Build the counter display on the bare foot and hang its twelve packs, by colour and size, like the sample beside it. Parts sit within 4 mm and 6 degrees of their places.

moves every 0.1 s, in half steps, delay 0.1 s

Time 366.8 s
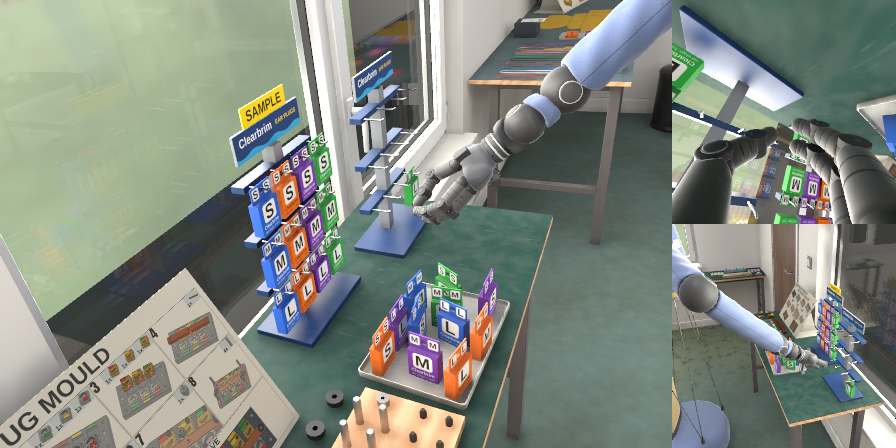C529 R533640505425566504514522403016t500481676i515519678m485519678e677508496

R459470396508462457500t500504499i500497499m500497499
R459470396510462459500t500500501i500501500m500500501e382442511
R461472395510464459500t500503499i500498499m500498499e367442504
R458474394508464457500t500499501i500499501m500499501e350450495
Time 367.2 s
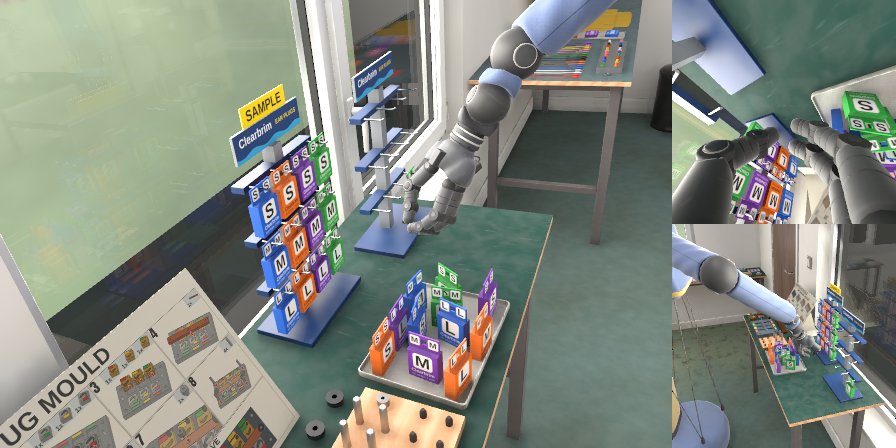C529 R525635483448585492545520413013t500482676i515518677m485518678e660496499

R458480394508464457500t500502499i500499500m500499499e343466485
R458482394510464459500t500504498i500498499m500497499e348498474
R460484393510464459500t500499500i500499500m500500501e355530464
R460484393510466459500i500500501m500501501e349540451
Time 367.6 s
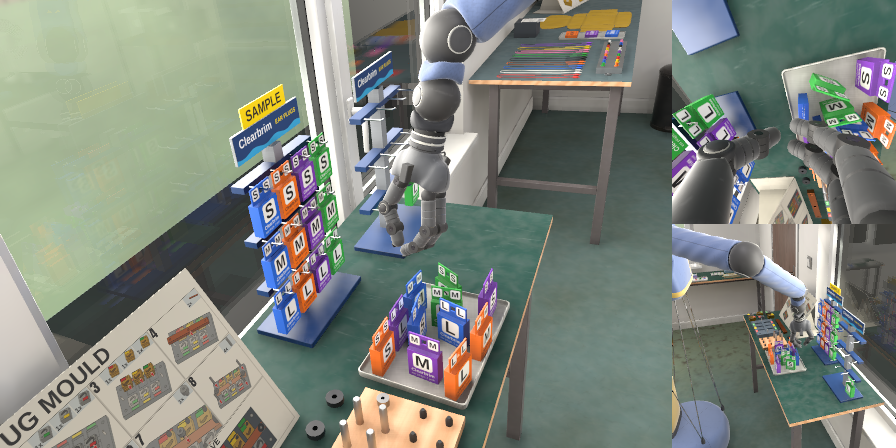C529 R518632461477597488570508429008t500485675i515516677m485516677e630490496

R465492400509468461500e341528440
R464494410508470467500
R472508427507478473500
R483528453504486482500
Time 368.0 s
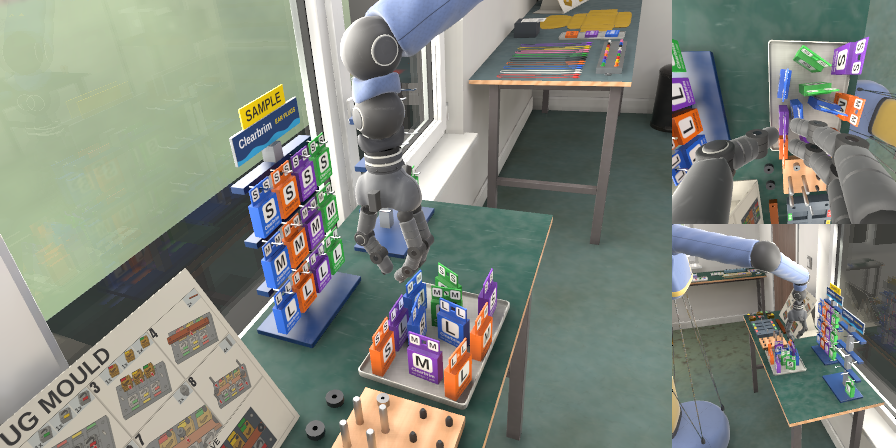C529 R511631441504600492585492447012t500482676i515517678m485517678e600495484

R494530477
R499516496502498499500
hold
hold
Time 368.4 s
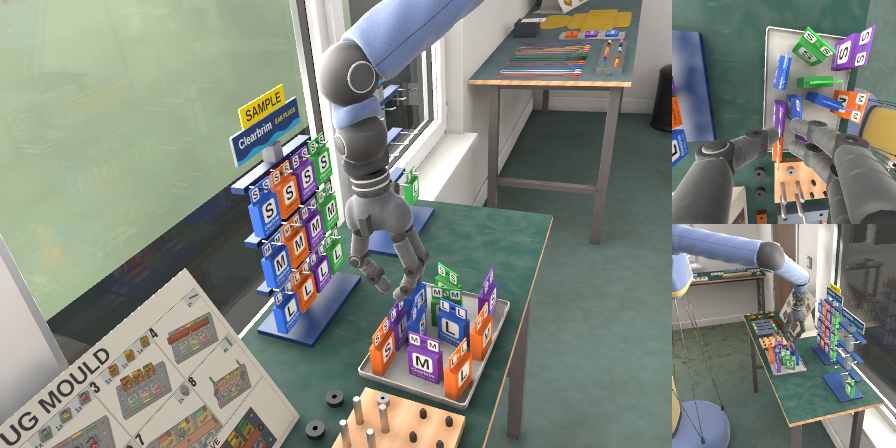C529 R510636437510599494586488451012t500482676i515517678m485517678e588498478

hold
hold
hold
hold
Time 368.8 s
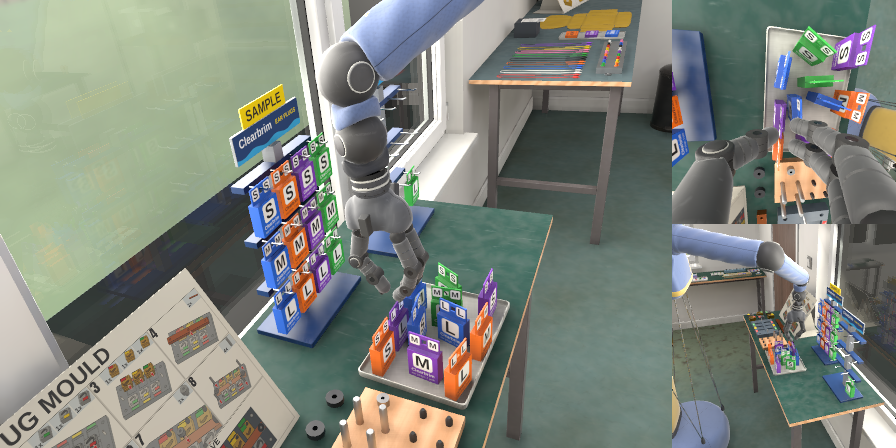C529 R510636437510599494586488451012t500482676i515517678m485517678e588498478

hold
hold
R500498497
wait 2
R500498497
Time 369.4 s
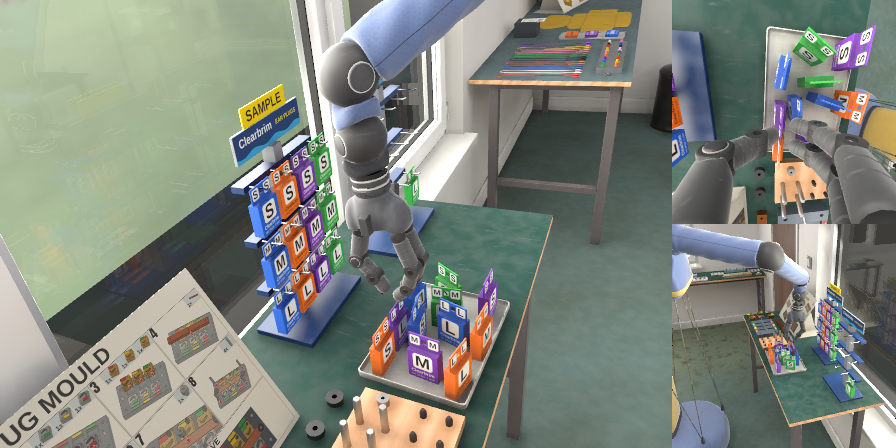C529 R510636437510599494586488451012t500482676i515517678m485517678e588498478

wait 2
R499516498
R499534498
R499534498
R499522498
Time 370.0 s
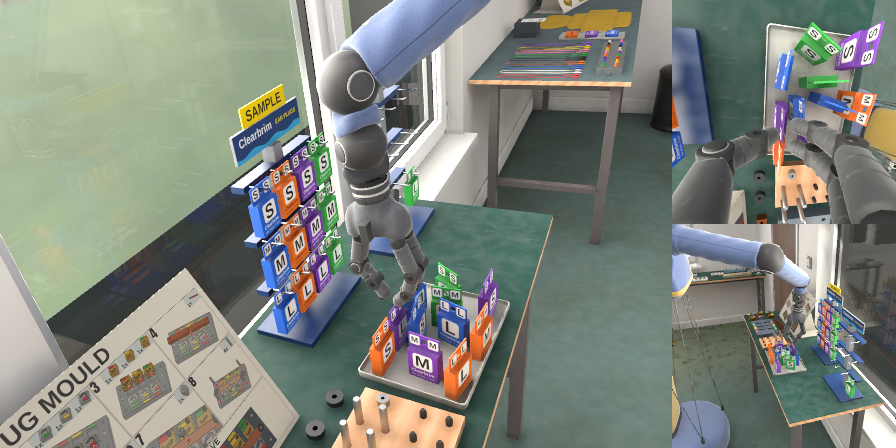C529 R510641437510599494586488451012t500482676i515517678m485517678e587500477

R500518497
R502518496
R499510496
hold
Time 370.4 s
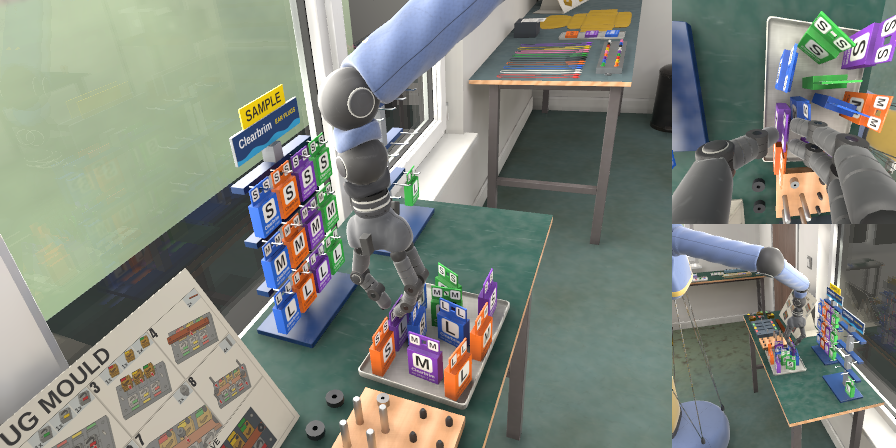C529 R510646437510599494586488451012t500482676i515517678m485517678e587504476

hold
Rt500503501i500496500m500495500
Rt500504501i500495500
Rt500505500i500495500m500495500
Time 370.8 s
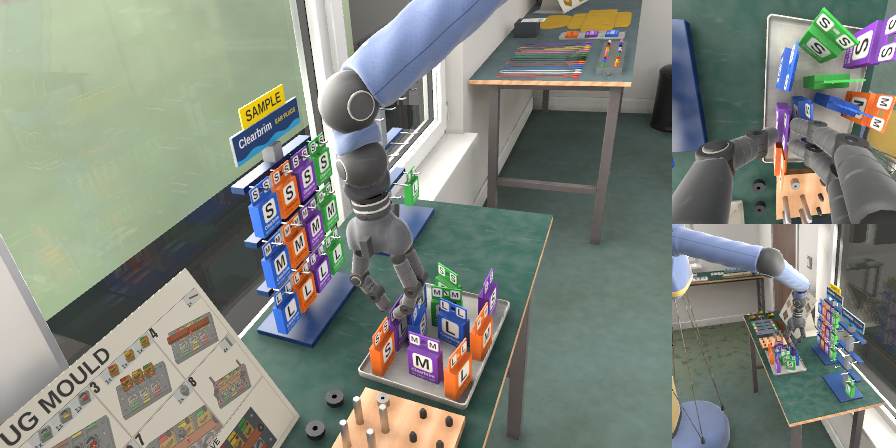C529 R509646437510599494586488451011t500482676i515516678m485516678e586504475

Rt500506500i500495500m500494500
Rt500506500i500495500m500494500
Rt500501500i500499500m500499500
Rt500503498i500498498m500498498
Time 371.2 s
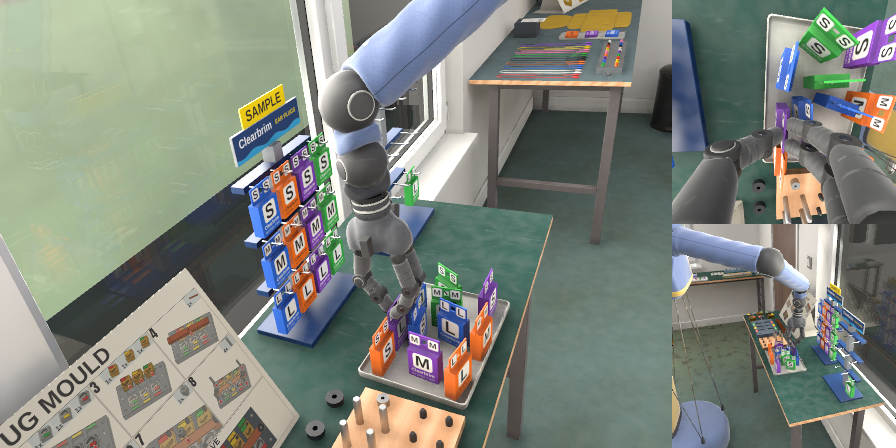C529 R509646437510599494586488451000t500488677i515511679m485510679e586504475

Rt500506496i500495497m500496497
R500494497t500507496i500494497m500494497
R500468497i500495498
R500438497e501462509
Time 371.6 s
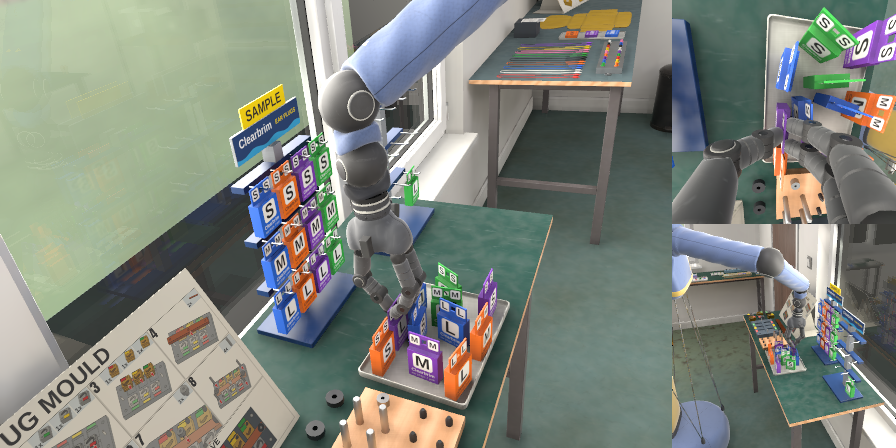C529 R509646437510599494586488451000t500489676i515510678m485510678e586504475

R503418498i500495498
R503410498500502497500
R502422499
R499440498
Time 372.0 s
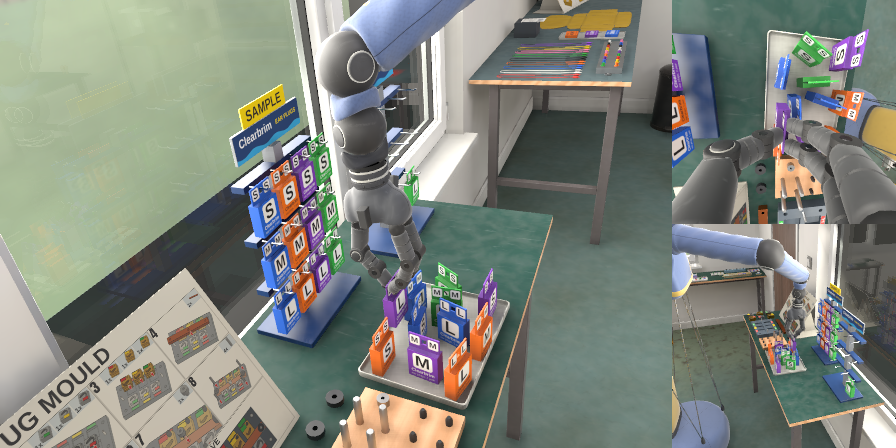C529 R509630437510599494586488451000t500489676i515510678m485510678e589494479

R498466497
hold
hold
hold
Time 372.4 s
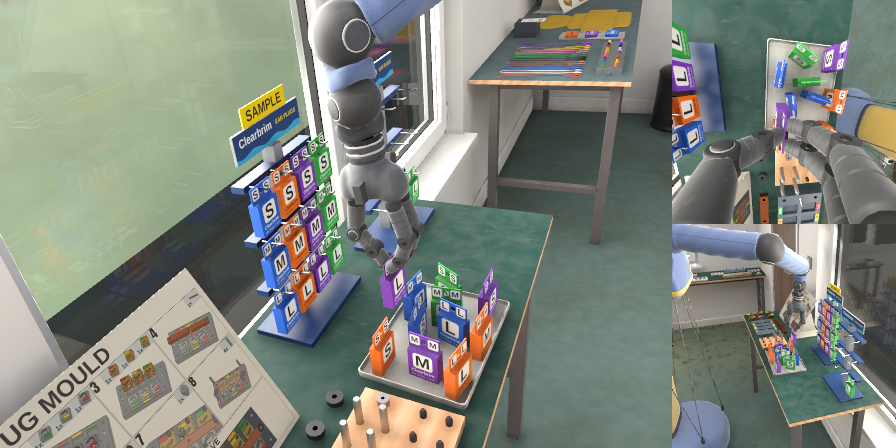C529 R509622437511599494586488450000t500489676i515510677m485510678e589490479

R533490508500498500500
R566482519
R585478530501498502500e582480542
R593480534e586482541
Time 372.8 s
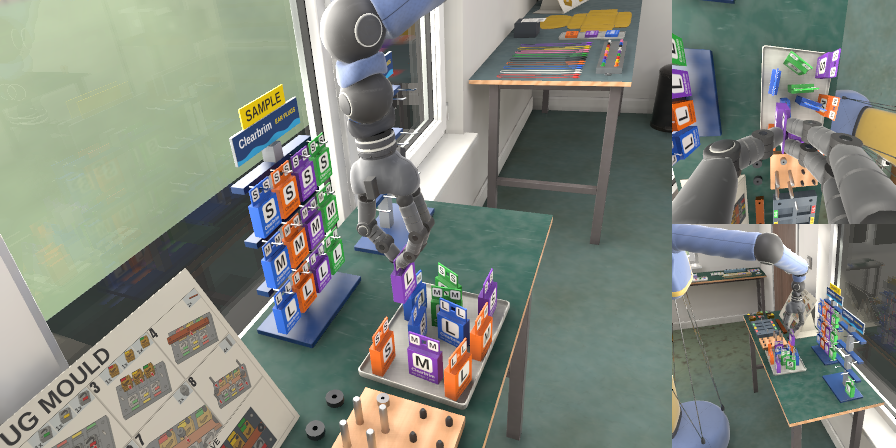C529 R516621440511599494586488451000t500489676i515510677m485510678e596488483

R593486539500498500500e589484537
R590496546500496500500
R583504553
R583520556500498500500
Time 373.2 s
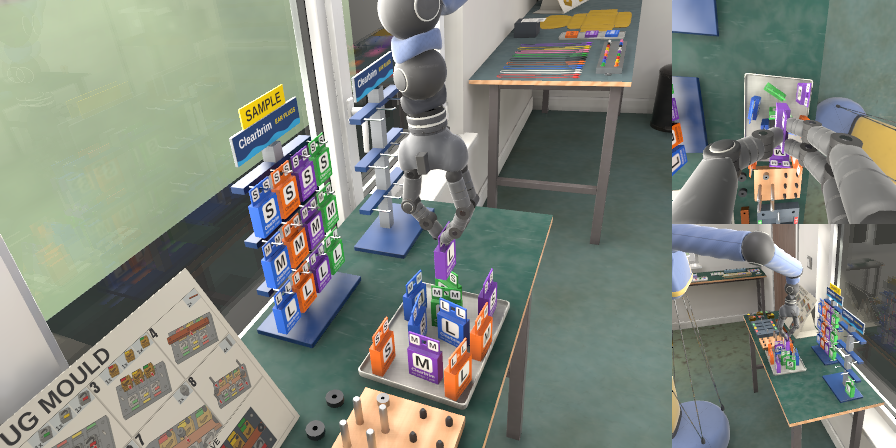C529 R536618449509599495587489453000t500489676i515510677m485510678e615484492

R574524562
R568534564500498500500e571512516
R555544566e554514510
R545552569501498502500e546524506
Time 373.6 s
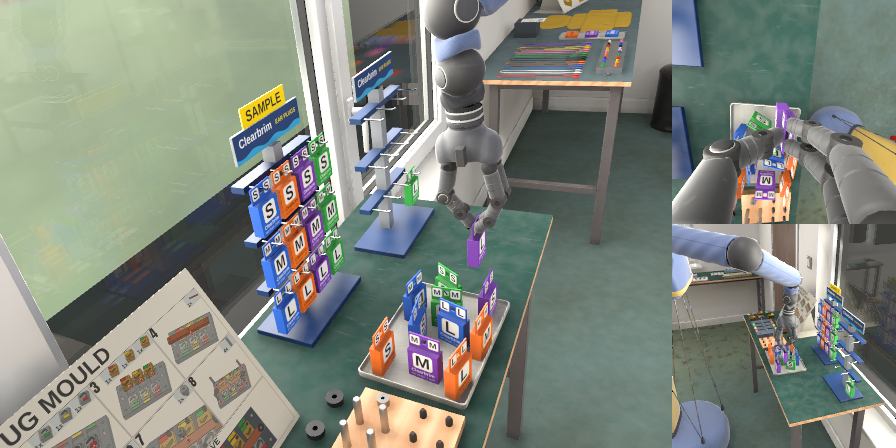C529 R552625463509599495588489454000t500489676i515510677m485510678e633486497

R536558570501496502500e540526504
R530564565e523530501
R518562546e509532499
R508554524502500503500e500530497
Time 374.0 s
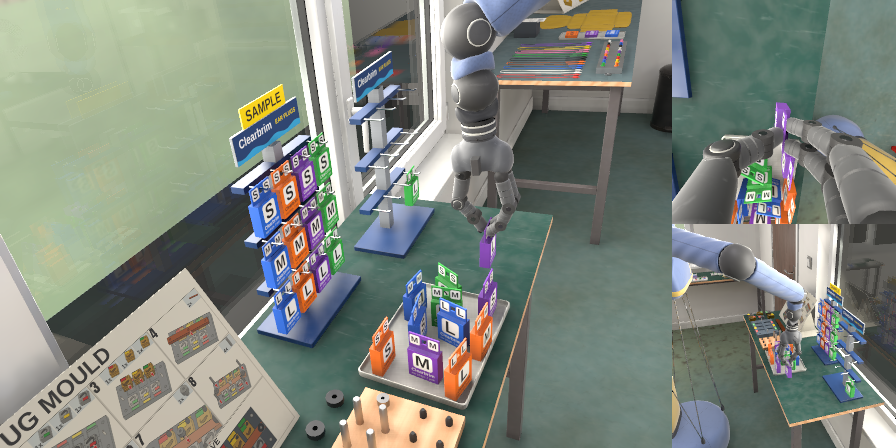C529 R561638478509599494589490456000t500489676i515510677m485510678e641491498

R505542506
R503526498
R499510496
R500502497
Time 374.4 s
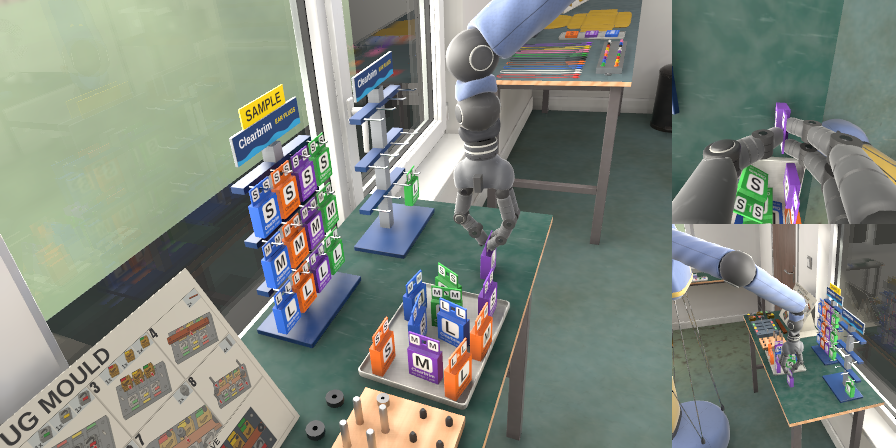C529 R562648482508600495589491456000t500489676i515510677m485510678e641496497

hold
hold
R500498497
hold
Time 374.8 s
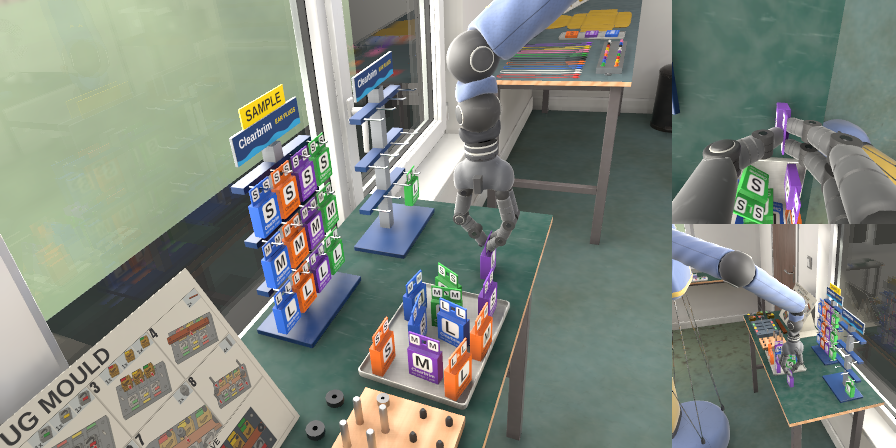C529 R562648482507600495589491456000t500489675i515510677m485510678e641496497

R500498497
hold
R500496497
hold
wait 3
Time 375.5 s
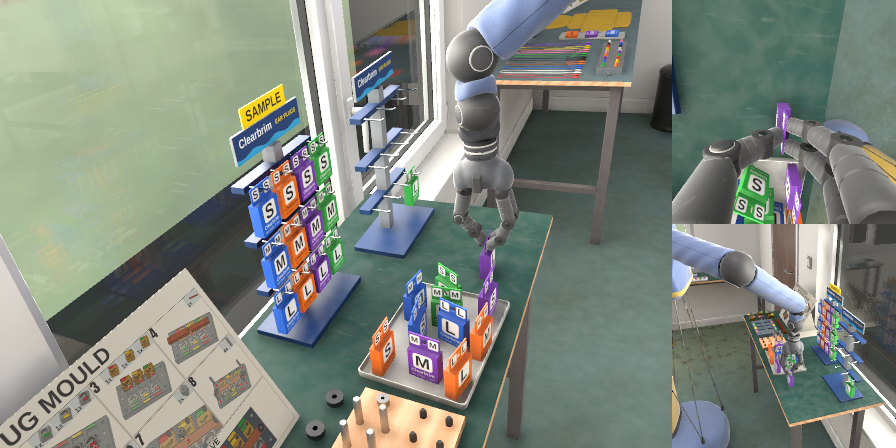C529 R562648482507600495589491456000t500489676i515510678m485510678e641496497

Rt500503499i500497499m500497499
Rt500499500i500501500m500501500
Rt500498500i500502500m500502500
Rt500497500i500503500m500503500
Rt500496500i500504500m500504500
Rm500504500
Rt500497500i500503500m500504500
Rm500502500
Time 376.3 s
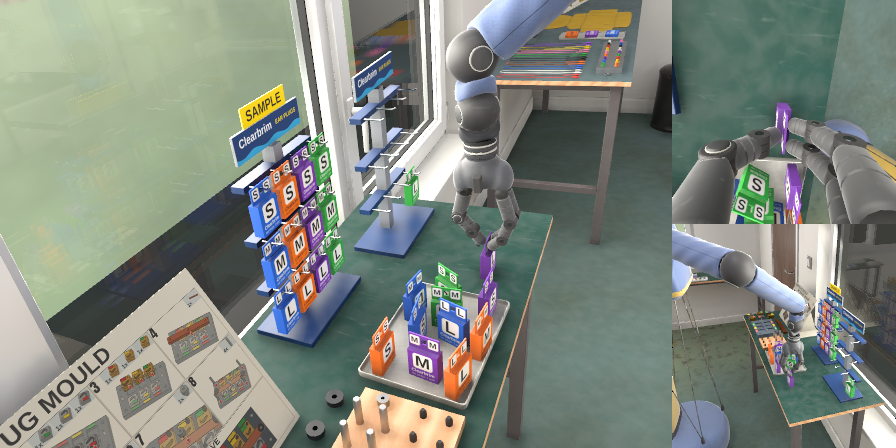C529 R562648482507600495589491456007t500484676i515515678m485514678e641496497

R504482495500502503500t500490500i500509500m500509500
R508458494499506506500t500482500i500517500m500517500
R517456493496514515500t500476501i500522501m500522501e573478509
R528476487493526527500t500479500i500521500m500522500e616490507
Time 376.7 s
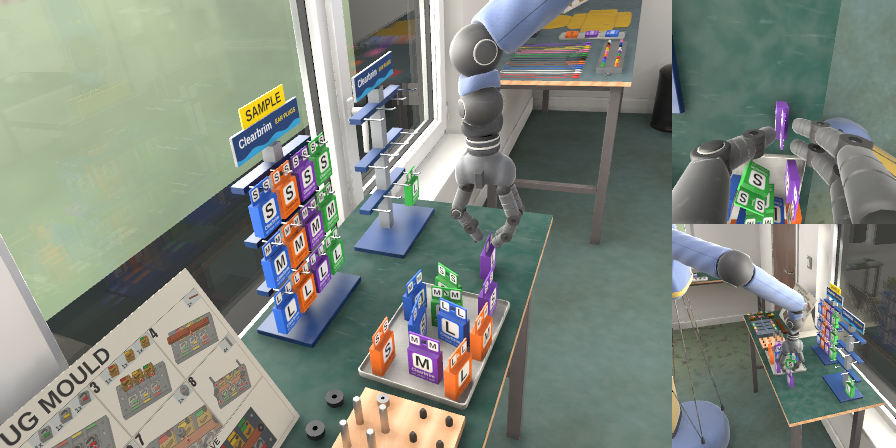C529 R562644482505600495588493454026t500475676i515523678m485523678e645494498

R535494484490534537500t500487500i500514500e650512500
R540500484488538541500e665524489
R538502485487540544500e662524479
R534506483488540545500
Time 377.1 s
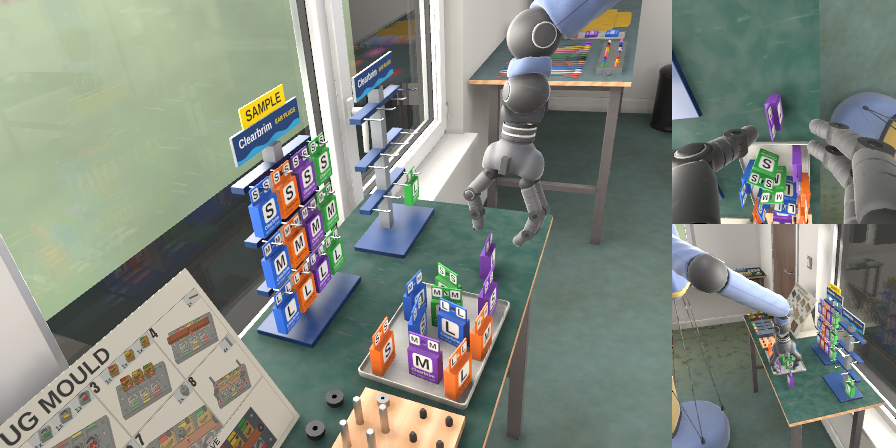C529 R568641479480597490575509435066t500454676i515543678m485544678e674494498

R534510483488540545500
R533516484488542545500
R529520486490542547500
R525526490488540545500
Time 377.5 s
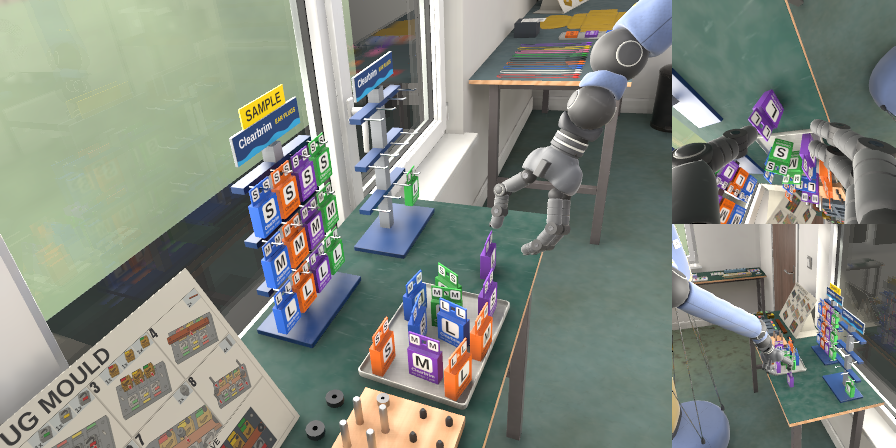C529 R575644476448585493547522414068t500454676i515544678m485545678e702500492

R521530492490538544500
R513532493490536541500
R509532496490536541500e489568488
R502532496490538541500e472584488
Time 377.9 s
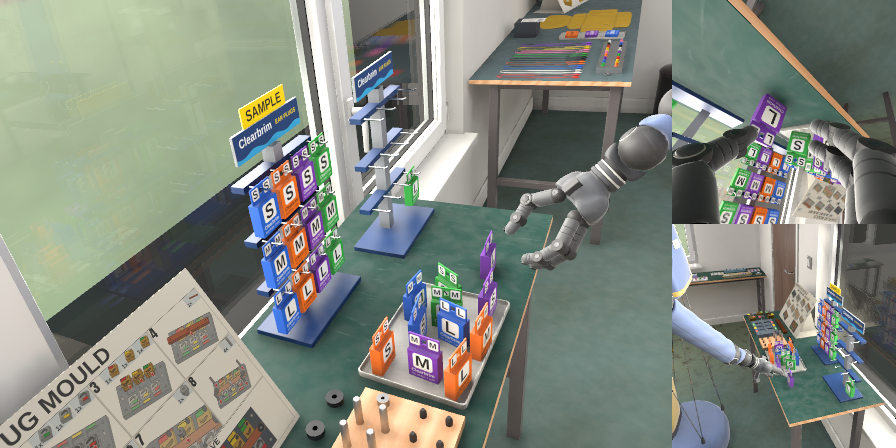C529 R578650475425566505514523404068t500454676i515544678m485545678e711509488

R497532500492538543500e463602483
R493534500492540543500e454620474
R490536500492540543500
R489534498492538540500
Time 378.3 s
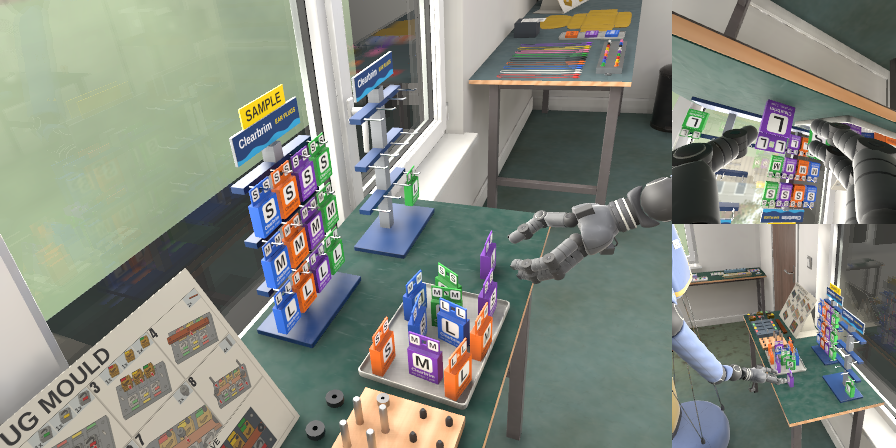C529 R577656476413542524481515403068t500454676i515544678m485545678e704528484

R490530500493536535500
R493522497496526525500
R496510495499514513500
hold
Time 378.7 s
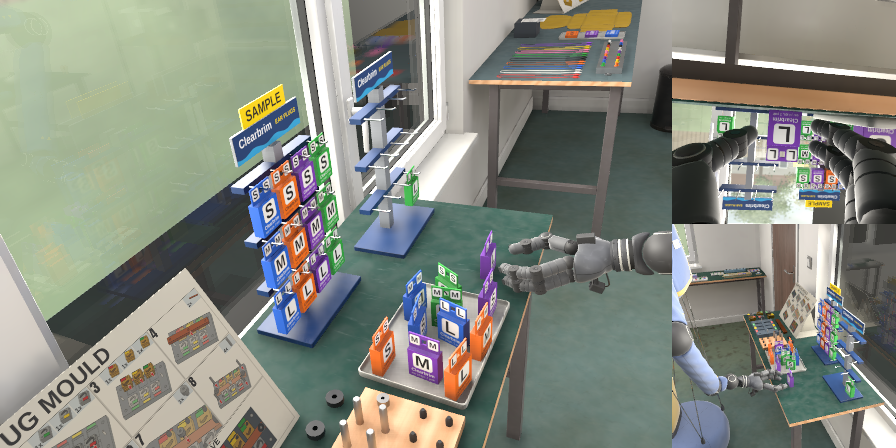C529 R575662477412523542457501410068t500454676i515544678m485545678e696551475

R500498497501502502500
hold
R500498497
hold
